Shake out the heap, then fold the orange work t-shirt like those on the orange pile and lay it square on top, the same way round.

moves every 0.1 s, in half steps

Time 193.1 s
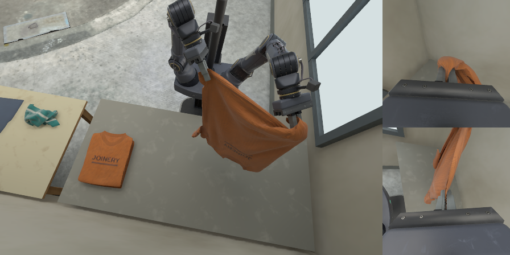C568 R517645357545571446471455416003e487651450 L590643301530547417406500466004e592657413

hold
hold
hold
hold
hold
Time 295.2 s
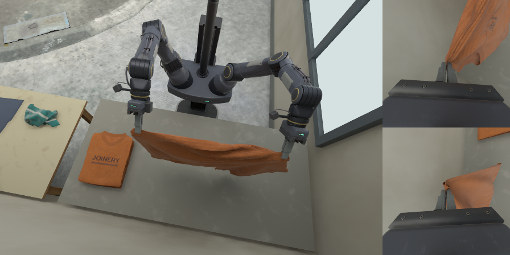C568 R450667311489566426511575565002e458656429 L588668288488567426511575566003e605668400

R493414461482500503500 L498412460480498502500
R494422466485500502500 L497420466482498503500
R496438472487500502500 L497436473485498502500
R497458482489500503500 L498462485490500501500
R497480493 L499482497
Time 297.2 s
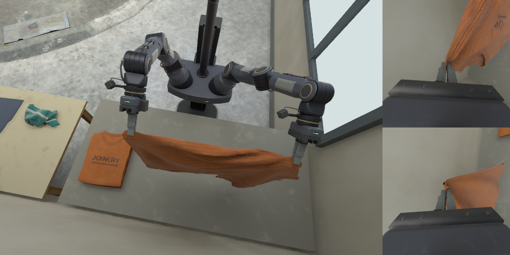C568 R449652303487557419509582557002e462661416 L588653280487557419509582556003e586674383

hold
hold
hold
hold
hold
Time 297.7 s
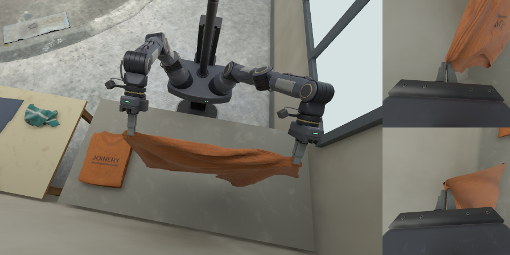C568 R449652303487557419509582557002e462661416 L588653280487557419509582556003e586674383

hold
hold
hold
hold
hold
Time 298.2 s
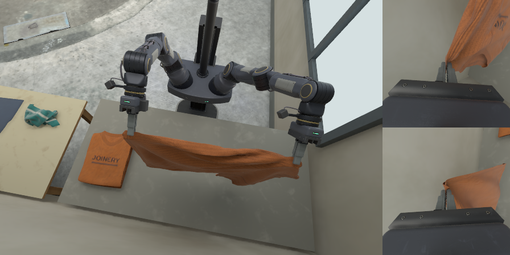C568 R449652303487557419509582557002e462661416 L588653280487557419509582556003e586674383

hold
hold
hold
hold
hold
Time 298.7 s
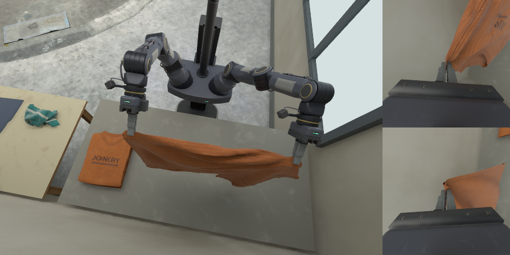C568 R449652303487557419509582557002e462661416 L588653280487557419509582556003e586674383

hold
hold
hold
hold
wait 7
R498508499493502500500 L500504496495500501500
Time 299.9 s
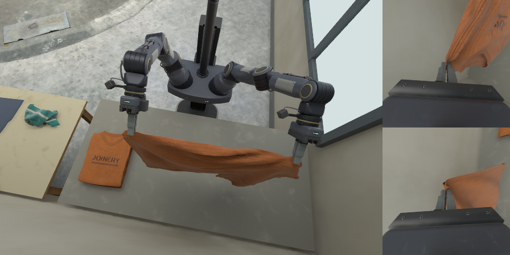C568 R449652303487557419509582557002e462661416 L588653280487557419509582556003e586674383

R498518492487502502500 L499512490489500503500
R499528486482500503500e498480538 L499524486482500503500
R496538475476500505500 L495534476476500505500
R493544461472500504500 L493542461474500505500
R490542446475500504500 L492542447474500505500
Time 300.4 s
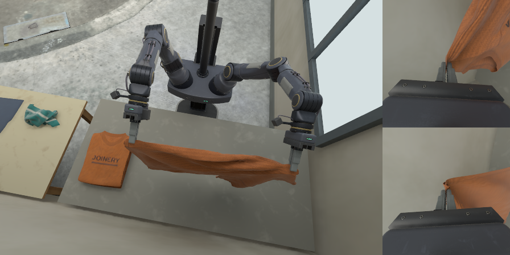C568 R449660297485543411507590542002e461657424 L588660274486544411507590543003e605671394

R487536432477500503500 L491536432476500505500
R484532416477500503500 L493532417476500505500
R483528411476500505500 L494528408476500505500
R481526410476500505500 L495524406477500503500
R483526418476500505500 L495526414477500503500
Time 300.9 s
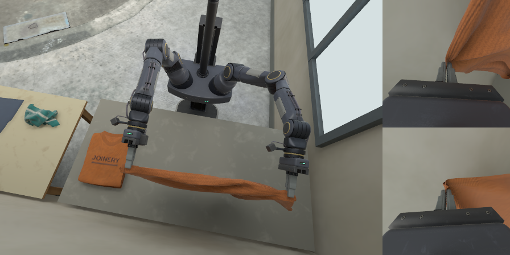C568 R446669275485524404504597524002e461666409 L586669252484525404504597525003e603682381

R484526430477500503500 L496526428476500505500
R490528454482500503500 L501530452481498505500
R494536483487502502500 L503534479487498502500
R501546510495502501500 L503544507496500500500e535512507
R506552534504500500500 L506552529504500498500
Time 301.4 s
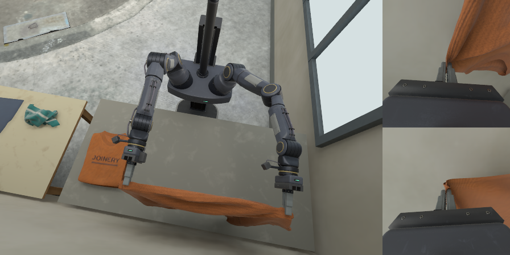C568 R444679264484512402502599511002e464672401 L586679240484512402502599512003e603692374

R508556553510500499500 L506556545510500499500
R509564568513500498500 L505562559513500498500
R511566572514500496500 L506564564513500498500
R511564572514500496500 L509564563514502496500
R510562569515500498500 L506562560515502498500
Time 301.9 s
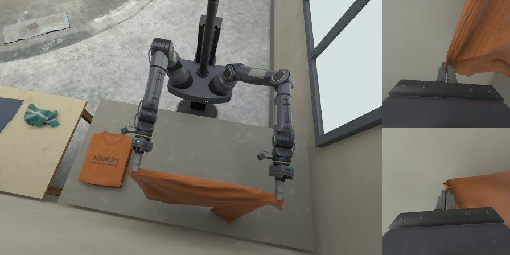C568 R446695280484522404504598521002e468663412 L588694254485522404504598522003e612682388

R510562566518500497500 L506562560518500497500
R509560563520500498500 L505558561520500498500
R509558563520500498500 L508556561521500496500
R511558564521500496500 L510558562521500496500
R510556566519500495500 L509556563519500495500
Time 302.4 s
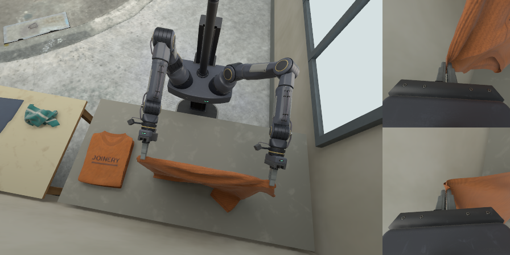C568 R449711296485538409506592538002e470658421 L591711269485539409506592538003e615675399

R508554565519500495500 L508554565518500497500
R509558568521500496500 L509556568521500496500
R511554567520500498500 L509552568521500496500
R511556567520500498500 L510554569521500496500
R511554567521500496500 L510554569520500498500
